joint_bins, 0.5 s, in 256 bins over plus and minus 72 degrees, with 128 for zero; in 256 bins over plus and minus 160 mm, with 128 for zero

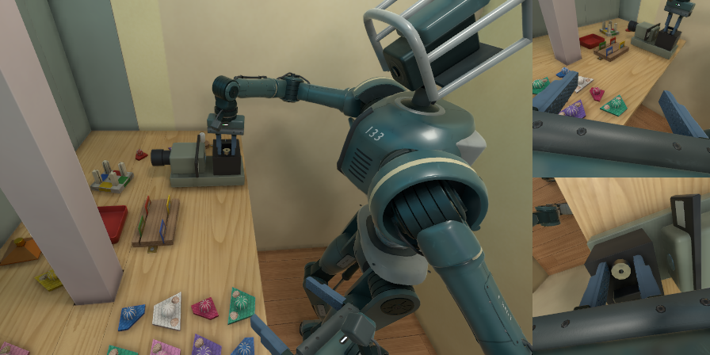R joints 83 34 -75 92 83 -102 137, 498 -157 1061, 1 -1 -100, 99 15 1, 34. L joints -44 29 69 130 125 -75 119, 267 373 1124, 71 -65 -26, -69 -72 -9, 110. Torso joints 465. Base. Camera 301 613 1547, 6 -80 -60, -99 -13 7

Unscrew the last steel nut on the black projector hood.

126 128 130 128 126 127 152 34 128 128 128 128 128 128 128 255 128 128 128 128
